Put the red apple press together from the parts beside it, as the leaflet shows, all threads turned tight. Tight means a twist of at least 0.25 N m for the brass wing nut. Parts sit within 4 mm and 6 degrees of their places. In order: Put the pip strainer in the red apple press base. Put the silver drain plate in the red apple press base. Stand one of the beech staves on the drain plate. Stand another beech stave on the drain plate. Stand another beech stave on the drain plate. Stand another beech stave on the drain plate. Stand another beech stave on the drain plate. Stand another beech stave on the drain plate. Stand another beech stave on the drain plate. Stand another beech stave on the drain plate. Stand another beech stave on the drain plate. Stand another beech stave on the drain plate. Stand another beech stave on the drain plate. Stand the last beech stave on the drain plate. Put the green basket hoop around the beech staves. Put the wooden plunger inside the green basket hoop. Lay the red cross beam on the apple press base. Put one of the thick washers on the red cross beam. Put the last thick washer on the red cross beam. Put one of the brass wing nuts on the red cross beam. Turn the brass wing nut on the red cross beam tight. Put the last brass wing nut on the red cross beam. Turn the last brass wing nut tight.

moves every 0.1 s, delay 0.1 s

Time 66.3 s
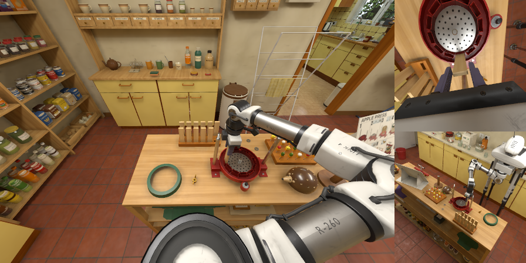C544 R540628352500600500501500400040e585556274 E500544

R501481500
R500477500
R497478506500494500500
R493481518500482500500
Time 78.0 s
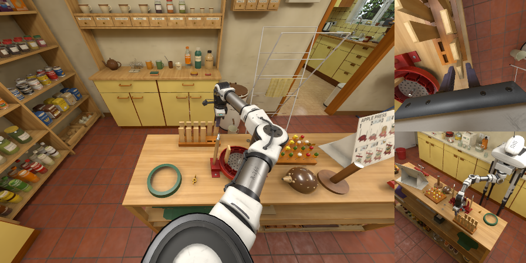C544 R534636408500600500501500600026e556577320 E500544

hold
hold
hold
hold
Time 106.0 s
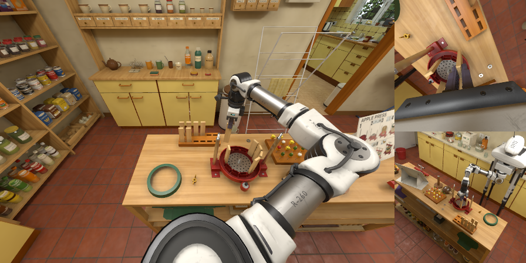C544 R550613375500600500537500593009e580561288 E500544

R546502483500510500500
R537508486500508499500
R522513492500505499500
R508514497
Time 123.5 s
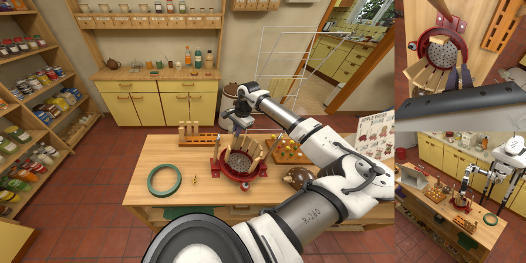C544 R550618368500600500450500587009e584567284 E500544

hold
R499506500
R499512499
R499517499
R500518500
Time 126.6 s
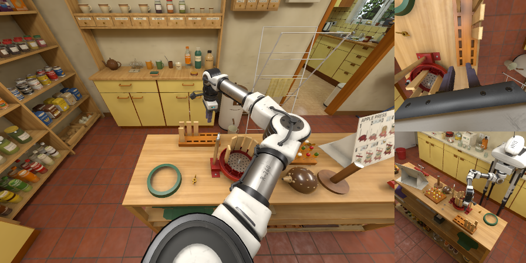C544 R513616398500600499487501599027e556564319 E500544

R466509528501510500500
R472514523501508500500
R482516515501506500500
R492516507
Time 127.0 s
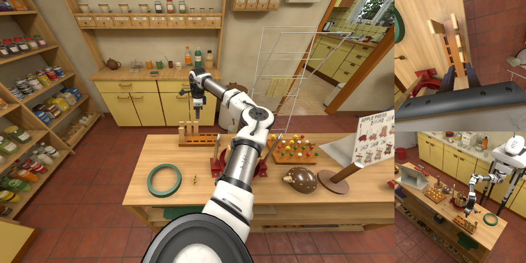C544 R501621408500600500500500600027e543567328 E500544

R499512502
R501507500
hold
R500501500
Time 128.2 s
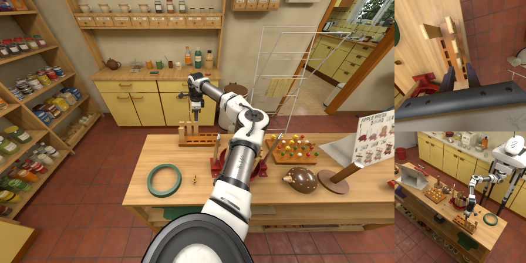C544 R501626408500600500500500600027e543570328 E500544

R500522500
R500519500
R500513500
R500507500
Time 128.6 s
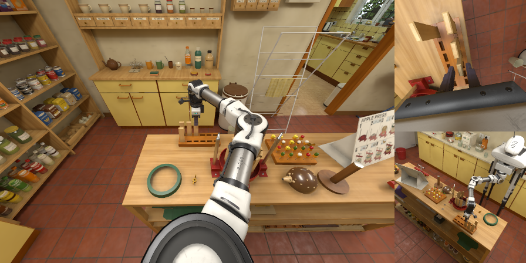C544 R501635408500600500500500600027e544574328 E500544

hold
R500501500
R500501500500500500473
hold
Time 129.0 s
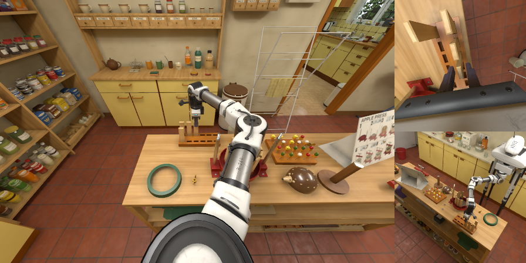C544 R501636408500600500500500600027e544574328 E500544

hold
hold
hold
hold
hold
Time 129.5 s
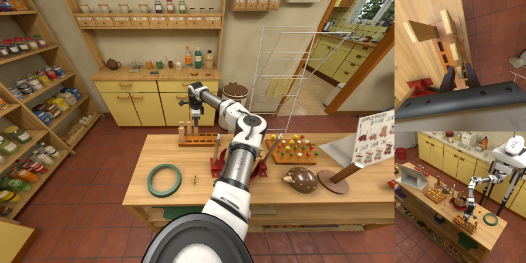C544 R501636408500600500500500600012e543574328 E500544

hold
hold
hold
R500492500
R500483500
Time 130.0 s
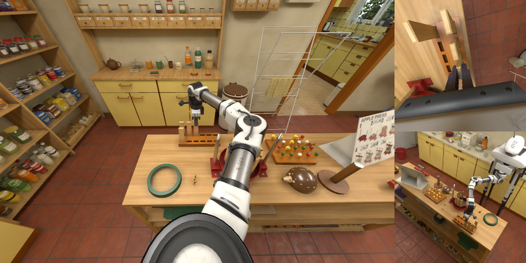C544 R501635408500600500500500600009e543574328 E500544

R500475499
R502472497499499500500
R511473488500492500500
R522477477500485500500
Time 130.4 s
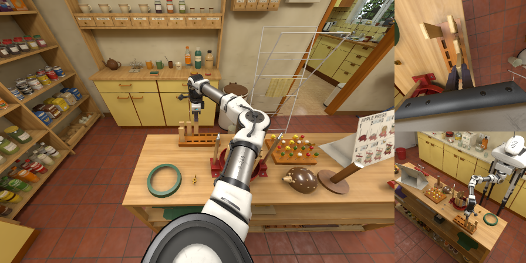C544 R503624406500600500495500600009e546568326 E500544

R530481467500479500500
R535483462499476500500
R538486458499474500500
R539488456499472500500
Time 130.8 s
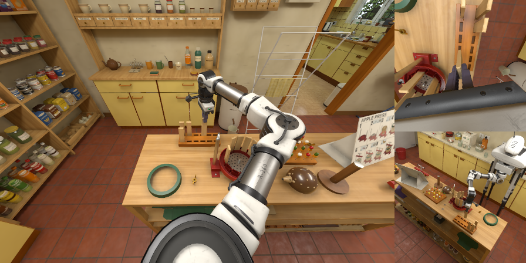C544 R517616390500600501462500592009e563564312 E500544

R539489456499472500500
R539490457499472500500
R537493459500473500500
R534497462500475500500
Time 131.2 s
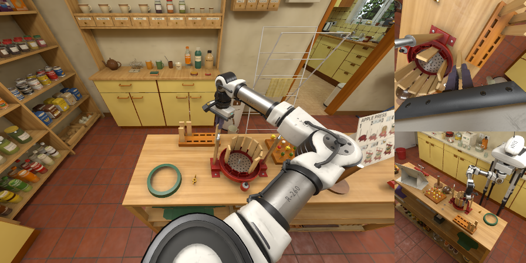C544 R533612371500600501428499569009e578563293 E500544

R529503468499480500500
R521509476499485500500
R511513487499492500500
R504513496500497500500
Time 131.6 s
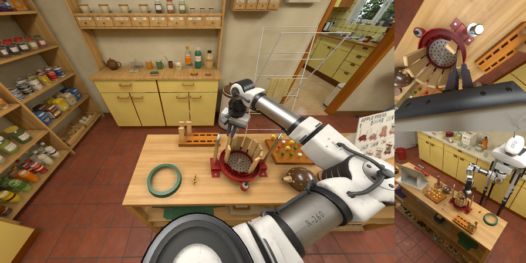C544 R543615361500600500414500551009e584567281 E500544

R501510500
R500505500
R500502500
hold
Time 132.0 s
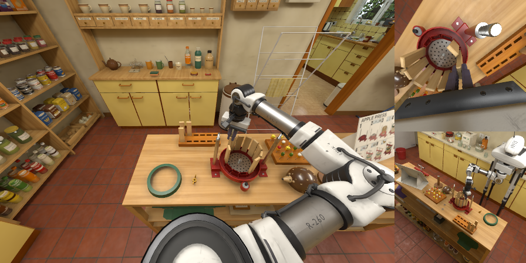C544 R543618361500600500413500550009e585568281 E500544

hold
hold
R500505500
R500511500e501508500
R500517500e501513501
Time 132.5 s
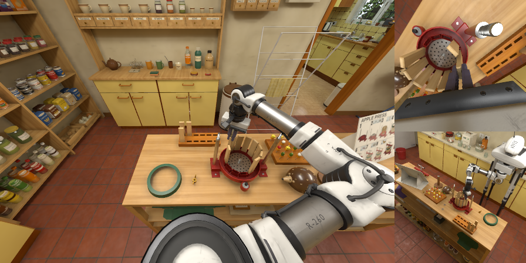C544 R543620361500600500414500550009e585570281 E500544

R500519500e501511500
R500517500e501507499
R500512500e500506501
R500506500
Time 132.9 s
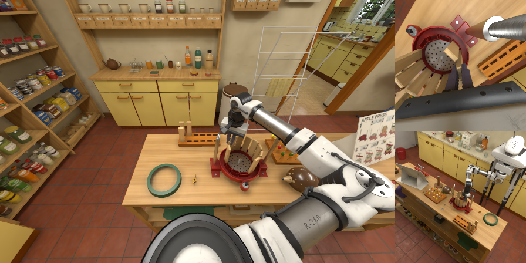C544 R543627361500600500414500550009e585573281 E500544

R500503500
hold
hold
R500500500500500500515
hold
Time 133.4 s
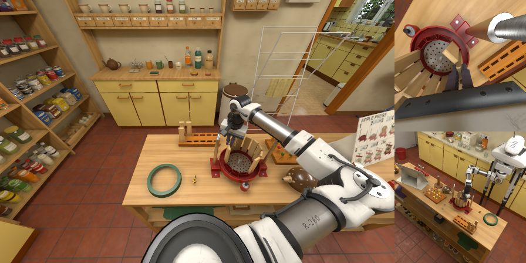C544 R543628361500600500414500550009e585574281 E500544

hold
hold
hold
hold
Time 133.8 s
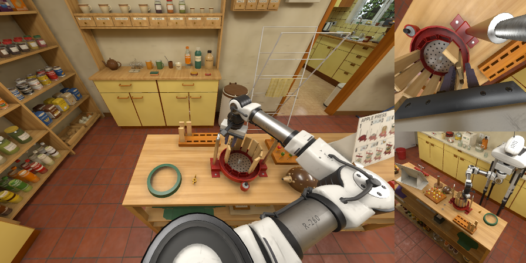C544 R543628361500600500414500550024e585574281 E500544

R500499500
R500492500
R500483500
R500478500
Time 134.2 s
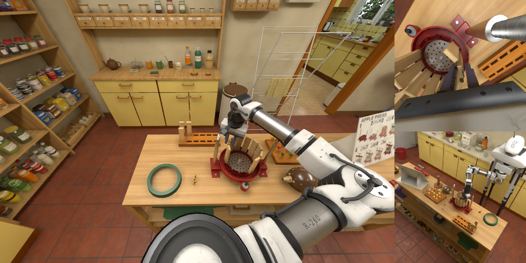C544 R543625361500600500414500550024e585572281 E500544

R497477502499502500500
R484480515499509500500
R468486529500518500503
R459492537500523500500
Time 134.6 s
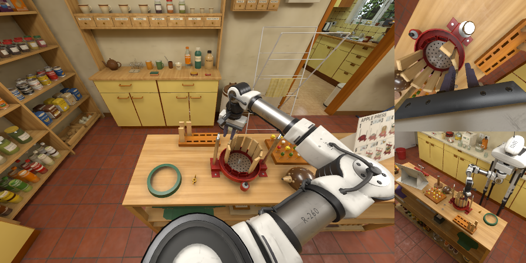C544 R536616367500600500421500562024e581567289 E500544

R456496539500525500500
R455499540500526500500
R453500541500526500500
R453501542501526500500
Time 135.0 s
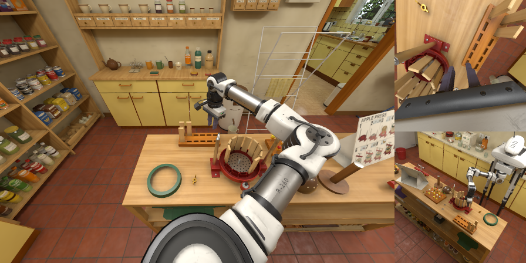C544 R516615385500600499451501587027e566564310 E500544

R454502541501526500500
R457504539501525500500
R460507536501523500500
R466512531501519500500
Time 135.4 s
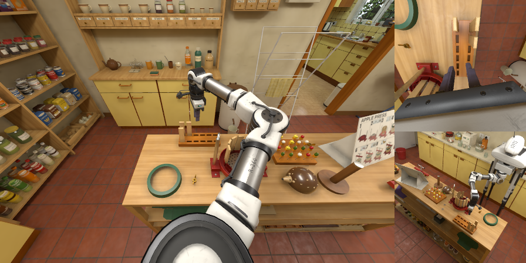C544 R497617401500600500486500599027e546564326 E500544

R473515524500515500500
R485517514500509500500
R495516506
R500511502
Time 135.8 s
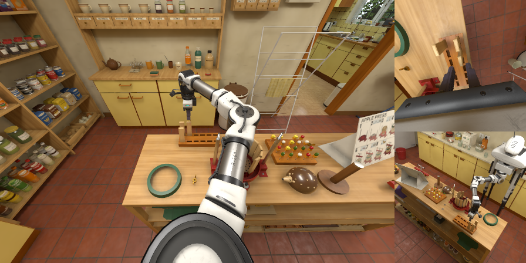C544 R490623408500600499501501600027e536568331 E500544

R501506500
hold
hold
hold
R500506499
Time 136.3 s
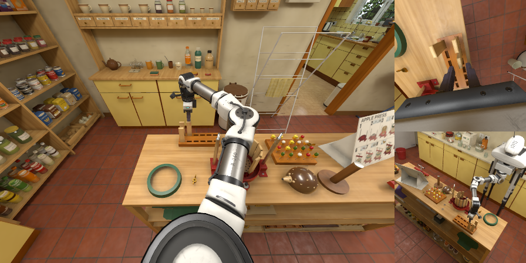C544 R490625408500600500500500600027e537569331 E500544

R499513499
R499520499
R499522499
R500518499
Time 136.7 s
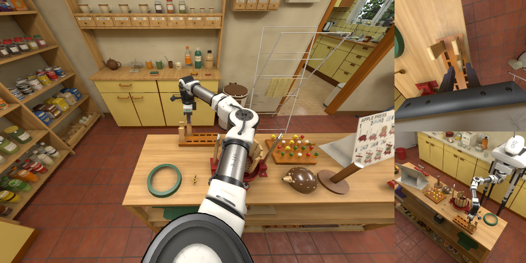C544 R490631408500600500500500600027e537572331 E500544

R501513500
R501507500
R500503500
R500501500
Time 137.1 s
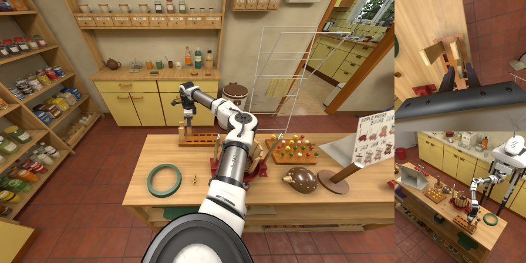C544 R490636408500600500500500600027e538574331 E500544

R500501500500500500473
hold
hold
hold
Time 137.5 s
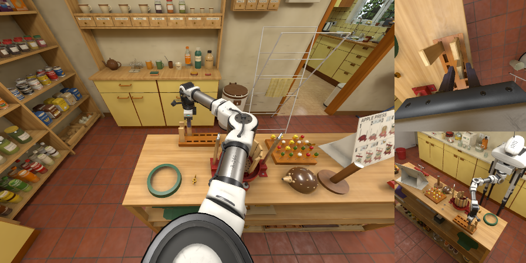C544 R490637408500600500500500600015e538574331 E500544

hold
hold
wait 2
R500491500
R500482500
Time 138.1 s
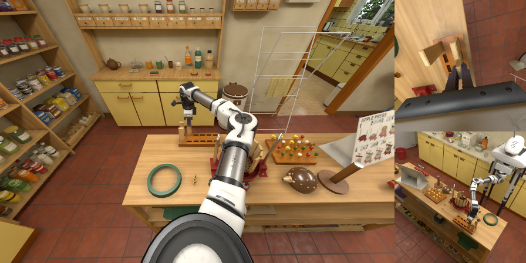C544 R490636408500600500500500600009e538574331 E500544

R500475500
R501472497
R505474481
R510479462
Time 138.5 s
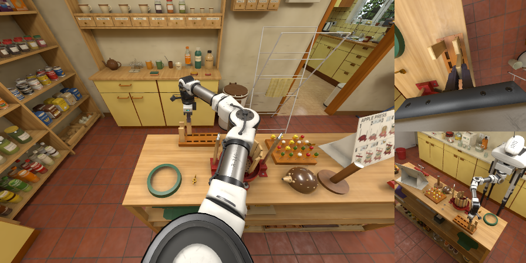C544 R490625406500600500500500600009e541568329 E500544

R513484451
R513488446
R514492442e541496468
R515493440e539496465
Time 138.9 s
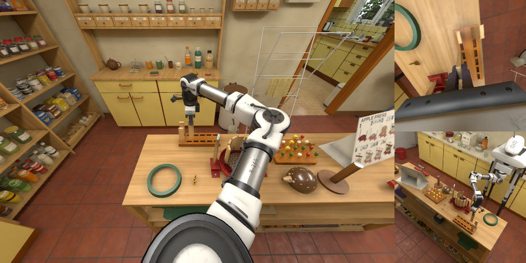C544 R495619385500600501500499600009e559563316 E500544

R516494439
R516494439
R519493440
R523493442
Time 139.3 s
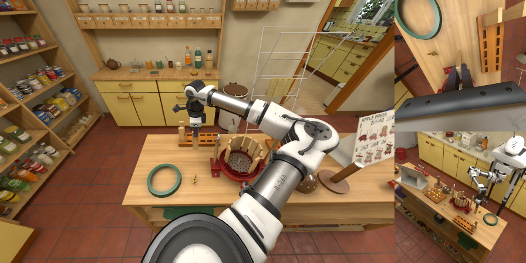C544 R502616359500600501500499600009e574560299 E500544

R529494446
R535494450
R544493459
R551493469
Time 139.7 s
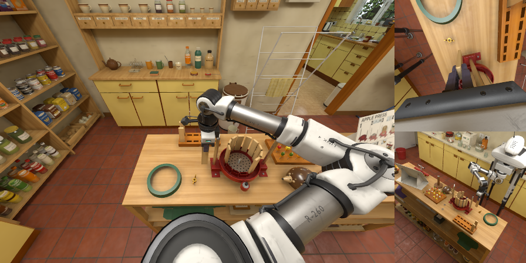C544 R516613337500600501500499600009e586560274 E500544

R557494483
R559496495
R558498503
R555501505500500499500
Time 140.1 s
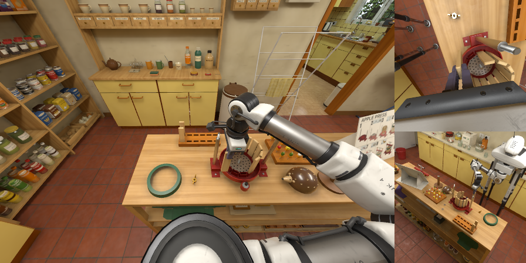C544 R540610331499600500500500600009e590565255 E500544

R547507505
R537513504
R521516503
R507515501
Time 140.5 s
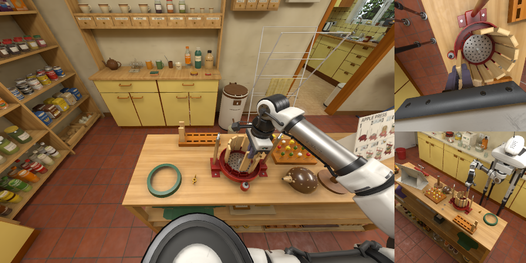C544 R559614332500600500500500600009e591569249 E500544

R501510500
R500505500
hold
hold
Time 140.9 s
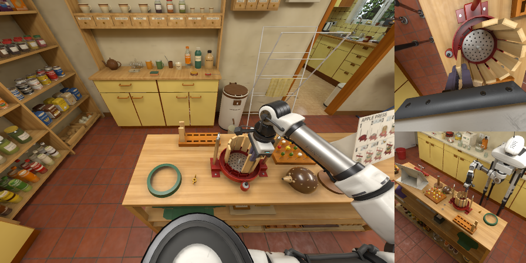C544 R560618332500600500500500600009e591571248 E500544

hold
R500505501
R501512501
R500518501
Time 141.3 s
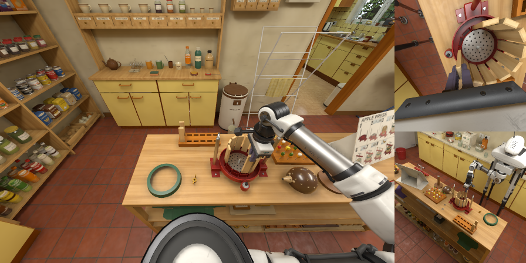C544 R560620332500600500500500600009e591572248 E500544

R500520500
R500517500
R500512500
R500507500
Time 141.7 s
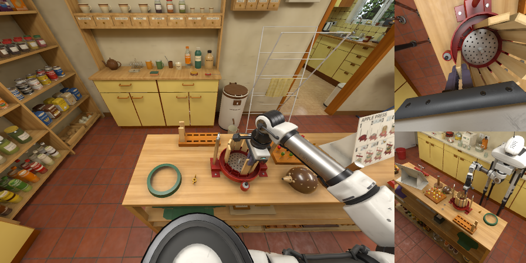C544 R560628333500600500500500600009e591575248 E500544

R500503500
R500502500
hold
hold
R500502500500500500515
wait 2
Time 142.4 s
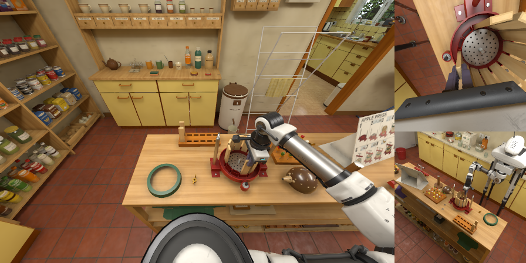C544 R560628333500600500500500600014e591576248 E500544

hold
hold
hold
R500495500
R500488500
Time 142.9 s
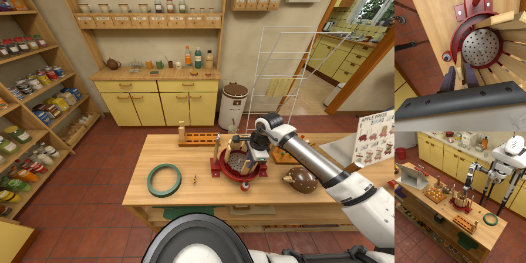C544 R560629332500600500500500600024e591575248 E500544

R500481500
R500476500
R495477511
R485482530
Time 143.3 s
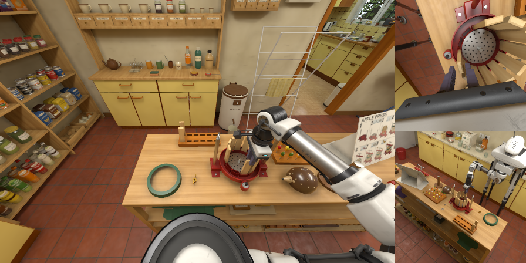C544 R559620333500600500500500600024e591571250 E500544

R477488545500500500503
R475494551
R474497552
R472499552
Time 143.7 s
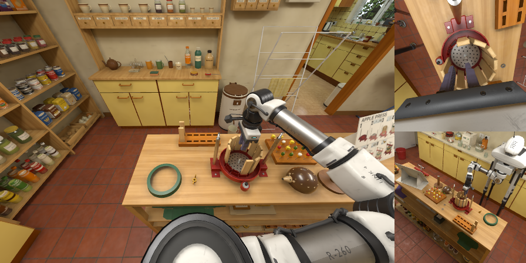C544 R550615352500600500500500600027e587567274 E500544

R468501551
R463501549
R458501544e472502550
R453501538
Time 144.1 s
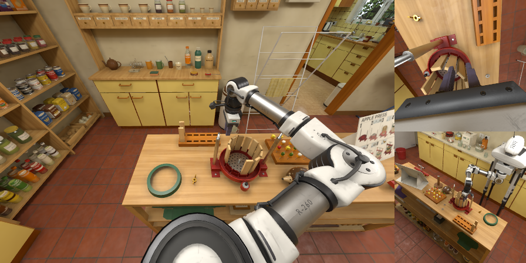C544 R535615374500600499500501600027e576566298 E500544

R449501531
R446501525
R444501520
R443501515
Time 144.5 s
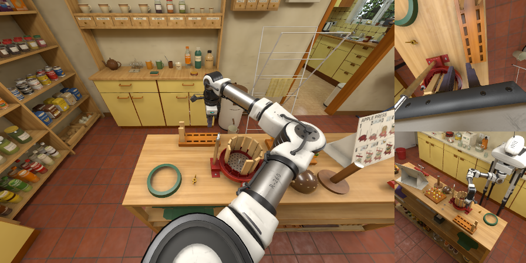C544 R512616387500600500500500600027e561566315 E500544

R444502512
R446504510
R453508509
R461514507
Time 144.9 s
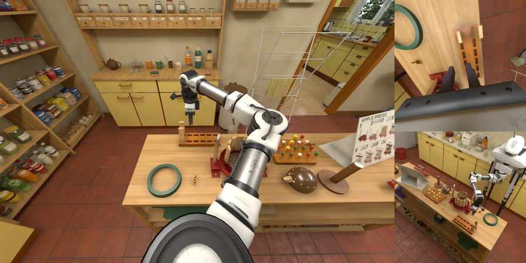C544 R488617392500600500500500600027e546566326 E500544

R474516505
R488516502
R497513501
R500507500
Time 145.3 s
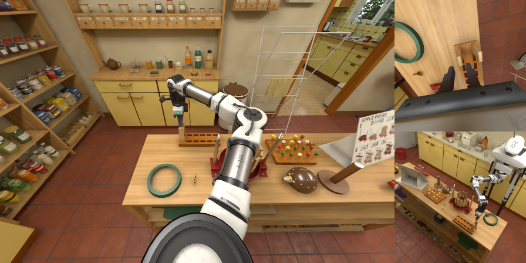C544 R479624394500600500500500600027e541569329 E500544

R500503500
hold
hold
hold
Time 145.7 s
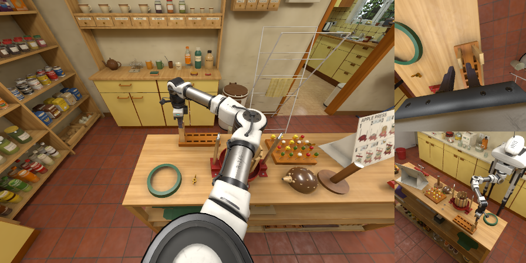C544 R479625394500600500500500600027e541570329 E500544

R500505500
R500512500
R500519500
R500522500
R500518499
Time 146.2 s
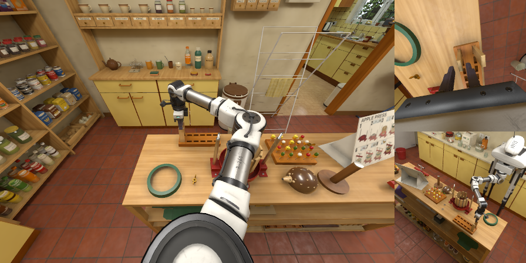C544 R479631394500600500500500600027e542573329 E500544

R500512500
R500507500
hold
R500501500
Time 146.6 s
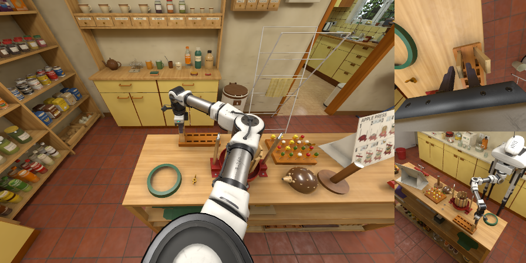C544 R479636394500600500500500600027e542575329 E500544

R500501500500500500473
hold
hold
hold
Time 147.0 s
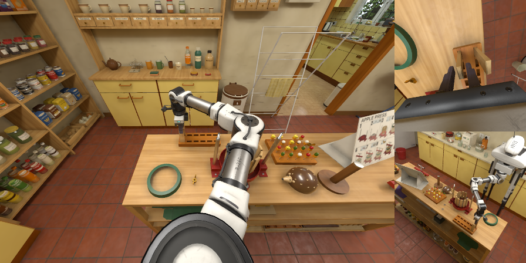C544 R479636394500600500500500600021e542575329 E500544

hold
hold
hold
hold
R500491500
